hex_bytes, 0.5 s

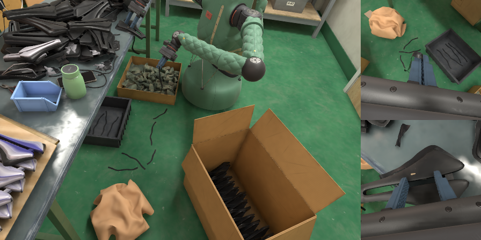R -242 740 1450, -48 78 -41, -67 -2 74, 50. L -46 886 1237, -53 67 -52, -62 11 78, 2. Camera 1506, 7 73 68, 100 -9 0

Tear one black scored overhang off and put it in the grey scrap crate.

83A7FF7958008008008C76E1A1FB386F355A882FFF
